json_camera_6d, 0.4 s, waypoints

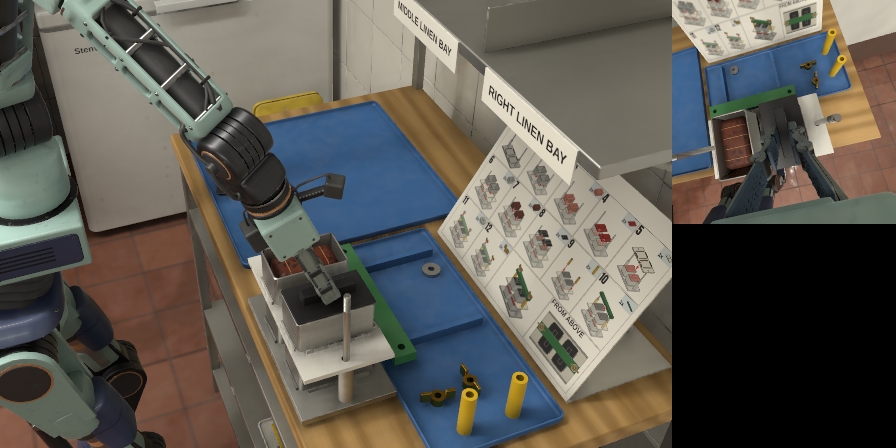R -17 83 1129, 35 62 70, 37 59 -71, 17. Base. Camera 970, 0 -77 -64
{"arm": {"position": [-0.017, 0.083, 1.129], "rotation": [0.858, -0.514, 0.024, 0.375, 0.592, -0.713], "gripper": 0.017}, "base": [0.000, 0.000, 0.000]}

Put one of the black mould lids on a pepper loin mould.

{"arm": {"position": [-0.017, 0.083, 1.129], "rotation": [0.858, -0.514, 0.024, 0.375, 0.592, -0.713], "gripper": 0.028}, "base": [0.000, 0.000, 0.000]}
